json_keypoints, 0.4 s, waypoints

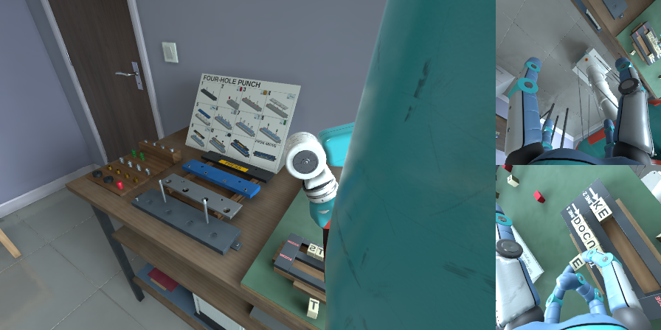R 95 -445 89, -53 -9 -84, 83 12 -54, 73, tips 0 -104 101, 16 0 124, 0 -17 79, -16 0 124. L 348 -67 477, 0 0 -100, 0 -100 0, 126, tips 0 73 123, 73 0 123, 0 -73 123, -73 0 123. Base. Head -60 32. Camera 120 -78 465, 42 -73 -53, -87 -50 0
{"right": {"points": [159.4, -435.1, 190.0, 56.8, -450.9, 114.1, 134.2, -439.7, 63.9], "thumb": [0.0, -103.7, 100.5], "index": [16.3, 0.0, 124.4], "middle": [0.0, -17.4, 79.2], "ring": [-16.0, 0.0, 124.4]}, "left": {"points": [347.9, -67.0, 597.1, 347.7, -140.0, 477.1, 347.7, 6.1, 477.2], "thumb": [0.0, 72.7, 123.1], "index": [72.8, 0.0, 123.1], "middle": [0.0, -72.8, 123.1], "ring": [-72.8, 0.0, 123.1]}, "base": [0.0, 0.0, 0.000], "head": [-1.048, 0.560]}

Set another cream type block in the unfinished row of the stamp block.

{"right": {"points": [131.2, -373.6, 188.4, 27.0, -373.4, 112.8, 105.0, -374.0, 62.4], "thumb": [0.0, -104.3, 100.9], "index": [8.9, 0.0, 121.6], "middle": [0.0, -17.2, 79.7], "ring": [-8.4, 0.0, 121.4]}, "left": {"points": [347.9, -66.8, 597.4, 347.8, -139.8, 477.4, 347.8, 6.3, 477.4]}}
